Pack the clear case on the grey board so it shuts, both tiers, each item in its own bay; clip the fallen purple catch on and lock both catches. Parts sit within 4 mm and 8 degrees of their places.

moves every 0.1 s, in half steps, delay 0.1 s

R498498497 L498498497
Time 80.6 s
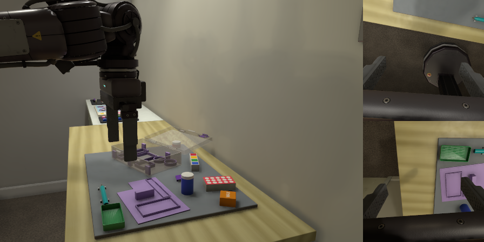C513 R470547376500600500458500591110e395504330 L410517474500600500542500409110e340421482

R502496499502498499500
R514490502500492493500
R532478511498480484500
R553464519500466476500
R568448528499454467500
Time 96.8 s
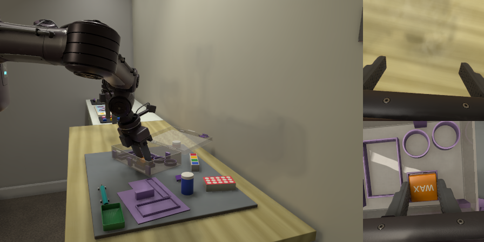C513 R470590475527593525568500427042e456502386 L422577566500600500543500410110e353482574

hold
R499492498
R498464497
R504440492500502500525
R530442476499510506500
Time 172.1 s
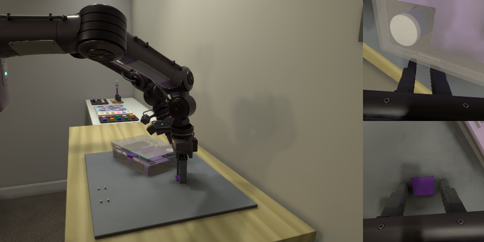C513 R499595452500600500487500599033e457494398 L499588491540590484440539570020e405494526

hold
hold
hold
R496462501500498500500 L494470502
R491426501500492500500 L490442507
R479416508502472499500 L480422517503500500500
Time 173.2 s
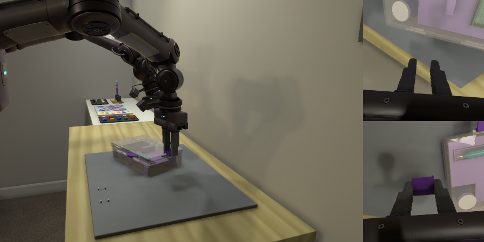C513 R489576456502600501431500573030e455481393 L485566505539591489439535571020e394476543

R457496518500428497500 L425498568508498504500e453476551
R457496518500426497500 L425498570508500504500e451474545
R457496518499426496500 L425496570508500501500e447484547
R455496520499428496500 L425498570507498503500e445492546
R456494521499428496500 L426500569508498504500e444490539
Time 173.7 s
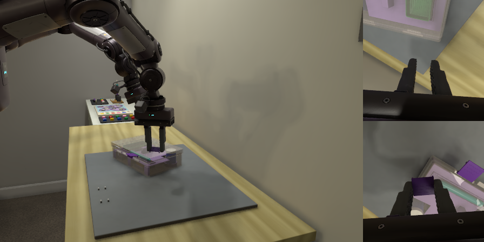C513 R477575462504600503401503510030e454476394 L465566524537593496437528572020e377470558

R457496518498428497500 L430504567508498504500e445496536
R458496517498428497500 L438510558507500503500e449516539
R458496517499428496500 L449516549506500501500e458526534
R457496518499428496500 L466518531504498502500e478522521
R456496517498428494500 L485516513e495520511
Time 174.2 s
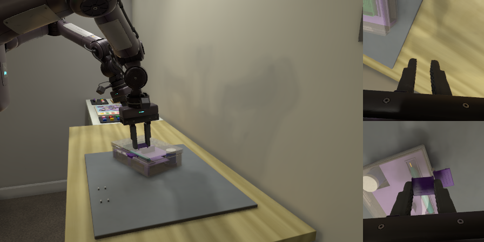C513 R466575467505600504418507444030e453471398 L450569539535594502436523573020e364473567

R458496517498426494500 L494510502
R460496516497428495500
R458496517497428495500e491480529
R457496518497428495500e489476530
R456496517497428495500e489480530
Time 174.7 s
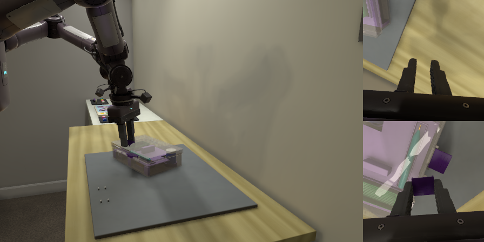C513 R454574472507600505474507404030e450465405 L449571540535594502435522573020e364475568

R458494517498428494500e490482527
R458496517498426494500e488482528
R458496517495426493500
R458498517495428493500
R461502518497432492500
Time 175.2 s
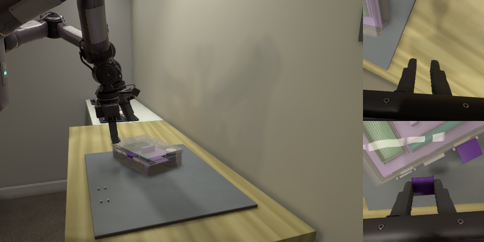C513 R443573478508599507544503410030e447460413 L449570540535594502435522573020e364475568

R475520513498452494500
R488536511499472498500
R501534509500488500500
R510522507
R507508503500500500500
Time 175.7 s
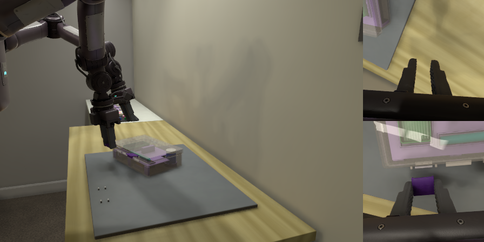C513 R440580481509599508565500424030e447463419 L449571540535594502435522573020e364475568

R502500499
hold
hold
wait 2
L499498496
R499500496 L501498494
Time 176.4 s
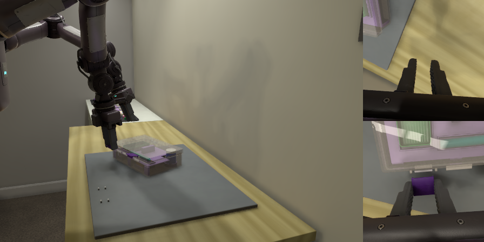C513 R441581481509599508565500424030e447463420 L449570540535594502435522573020e364474568

R501500494
hold
hold
R501498502
R506498505
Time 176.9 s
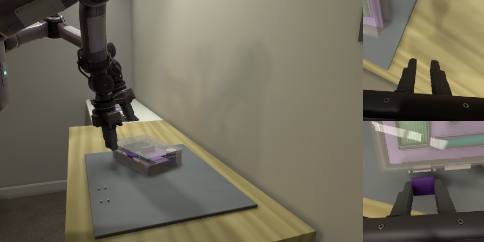C513 R441581481509599508565500424030e447463419 L449570539535594502435522573020e364474568

R506498505
R505498504
R503500500
R500502497
R499504498e497500510
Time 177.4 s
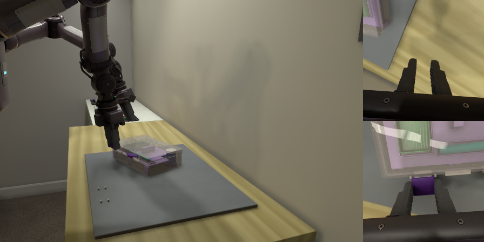C513 R443581483509599508565500424030e447464420 L449570539535594502435522573020e364474568

R499506498
hold
hold
L500500497
hold
hold
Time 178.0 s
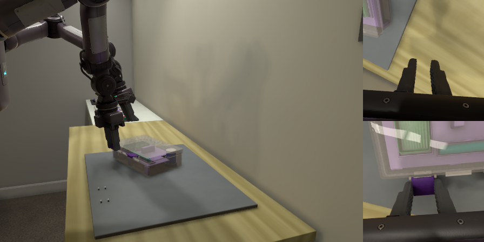C513 R443582483509599508565500424030e447463421 L450571539535594502435522573020e364475568

R499504498
R499508498
R499510498
R499514498
hold
R499514498498500501500
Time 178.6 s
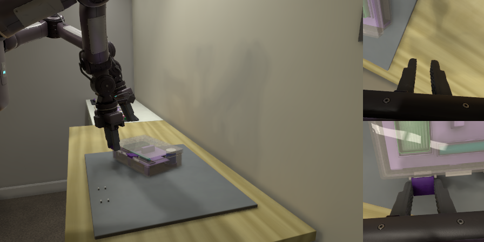C513 R443582483510599509565500424030e447464421 L449570539535594502435522573020e364475568

hold
hold
R499518498
R499520498
R499524498
R500528497
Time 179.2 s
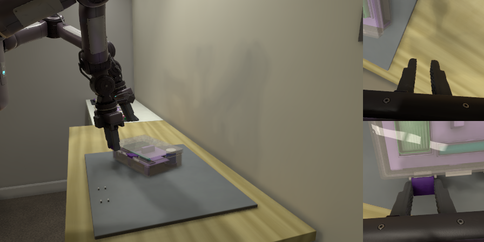C513 R443582483511599509565500424030e447464421 L449570539535594502435522573020e365475568

hold
hold
hold
R500516500 L527506479499502498500
R499506498 L554514455496502498500
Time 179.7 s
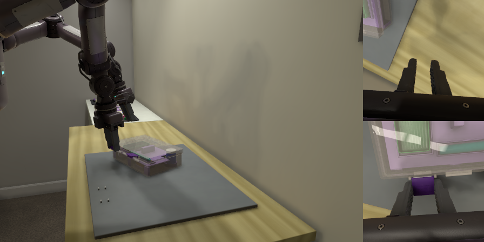C513 R443582483511599509565500424030e447464421 L450571538535594502435523573020e367475567

R499502498 L569518441494500499500
R499498498500500500510 L571516435493500497500
R499498498500500500509 L572516432492502496500
R499494496502500499540 L572516432492502496500e566524448
R500480486505500494540 L573518434493502497500e564526442
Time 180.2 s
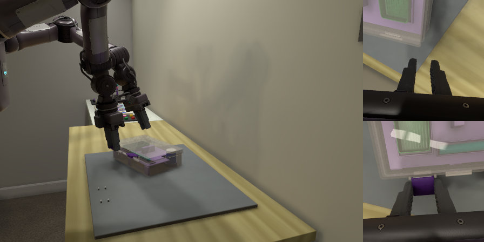C513 R443582483509599508565500424039e447464420 L470576522537593495437528572020e385481555

R502468472509500489540 L573518434493502497500e563530436
R516478460514500482540e512498438 L574518431492502496500
R528496456518500477540e526528423 L573518434492502496500
R527504462518500480540e525540428 L574518435492500496500
R519504472514500485533e519538440 L568520437493500497500
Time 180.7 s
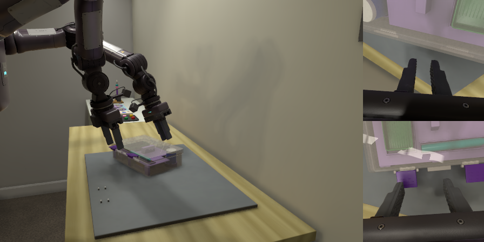C513 R447578474524595520565500424072e450465403 L491582503539591488439535571020e401490536

R510502483507500490500e512530462 L547522445493502497500
R504500492e508522480 L522520455
R500498500500500497500 L500516473
L489510488
hold
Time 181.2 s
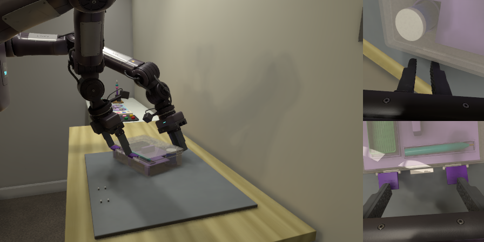C513 R450578470530592525565500424098e452470397 L500587491540590484440538570020e405496525

L496500501
hold
hold
L496498501
hold
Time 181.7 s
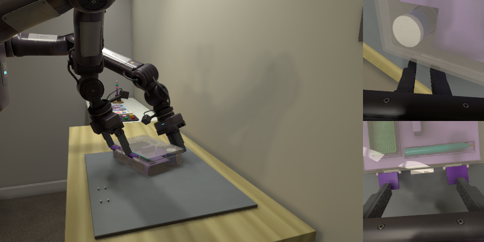C513 R450578470530592525565500424098e452470397 L500588491540590484440539570020e405497525

R495498503
hold
hold
hold
R494518499e510530497 L494498499
R494538499e516550498 L493498497
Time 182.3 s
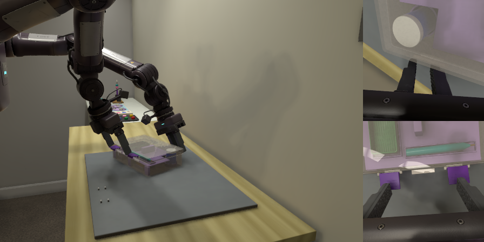C513 R450578471530592525565500424098e453472397 L500588491540590484440539570020e405496526

R498544501e514546502 L493500497
R503536505e511542502
R507522510e509534499 L496498501
R510508510500498500500e505524497 L493498500
R509500509500496500500 L488500494
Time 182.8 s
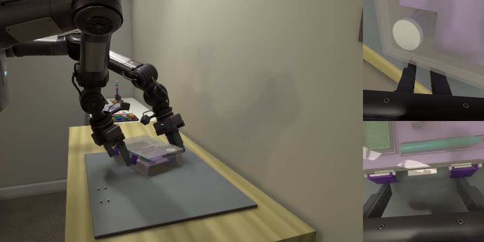C513 R451588472529592525565500424098e456482397 L499588490540590484440539570020e405496526

R506498508502492499500 L486500490
R507498510502492499500 L485502489
R510496510502492499500 L482502486
R509494513502490496500 L481504484
R510492515502492496500 L482504481
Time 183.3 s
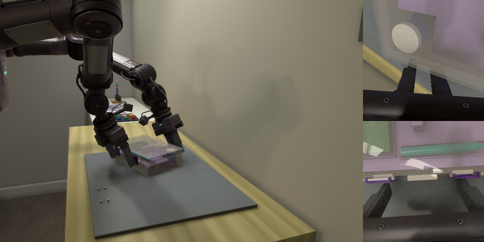C513 R452589472527593526569500428098e456483396 L498588490541590485440539570020e405496527

R512492516
hold
hold
R505492511505500494500 L492502489
R500492507505506494500 L502500496
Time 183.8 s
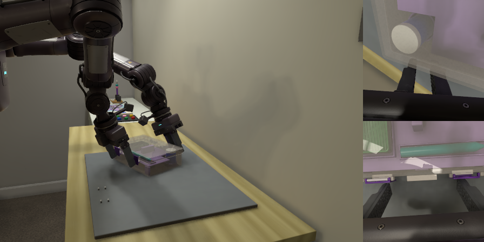C513 R452589472527593525569500427098e456482396 L498588490541590485440538570020e405496527

R496496505505504497500 L507498503
R493496500502502499500 L507494507497498500540
R486480490 L513472515499498498540
R477458485 L517448520500500500540
R480438485 L506426523500500500540
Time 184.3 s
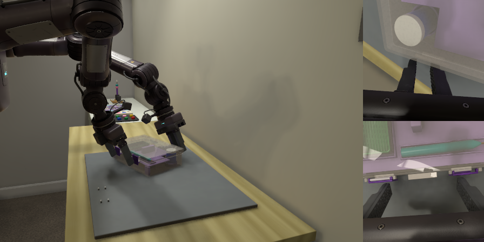C513 R450585471529592525566500425098e455480395 L501584492540590484440539570020e405494526

R487428492 L490416524500500500540
R492434499500502500500 L470426541500500500540
R494448499e487468489 L455442554500500500540
R496464501 L455458551500500500532
R497478500 L464468540
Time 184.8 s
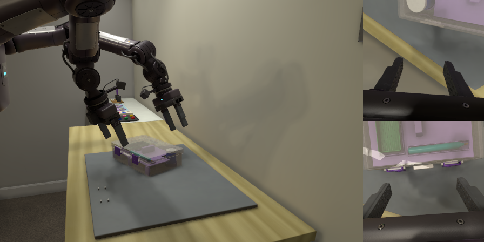C513 R448569469530592526565500424098e452471390 L495565503540590484440539570060e397482540

R497490500 L477478523
R499496498 L486488512e493488507
R499498498 L492494506
L497498502
hold
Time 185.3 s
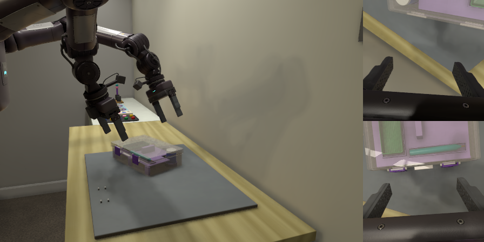C513 R448567469529592526565500424098e452470389 L491561508540590484440539570090e394479544

hold
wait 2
L496498501
hold
L496498501
L496498501
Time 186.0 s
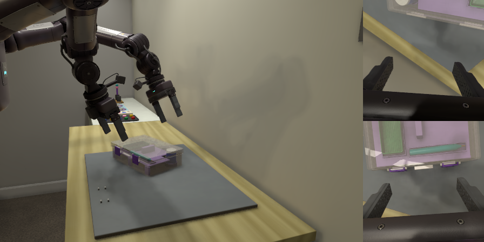C513 R448567469529592525565500424098e452470390 L491562508540590484440539570090e394479544

hold
hold
hold
hold
hold
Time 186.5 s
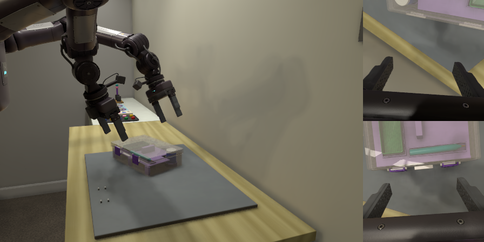C513 R448567469529592525565500424098e452470390 L491561508540590484440539570090e394479544

hold
hold
hold
